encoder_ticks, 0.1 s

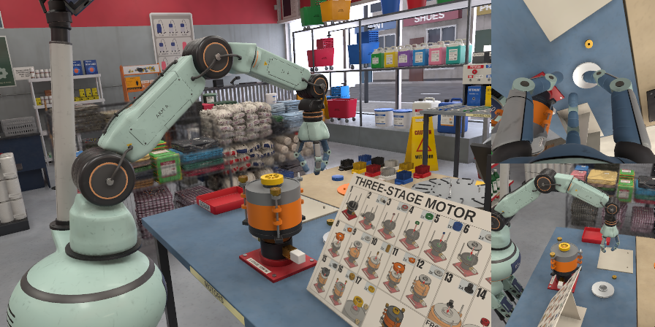R joints 0 37 68 0 67 60, 598 1 1008, 0 0 -100, 50 -86 0, 38, tips 0 -27 147, 24 13 147, -23 14 147. Torso joints 273. Base. Camera -186 -898 1327, 50 83 -24, 85 -53 -8
2049,2465,2822,2051,2813,2727,38,0,-27,147,24,13,147,-23,14,147,273,0,0,2048

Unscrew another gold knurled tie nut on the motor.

2050,2365,2939,2049,2800,2971,38,0,-27,146,24,13,147,-23,13,146,273,0,0,2048
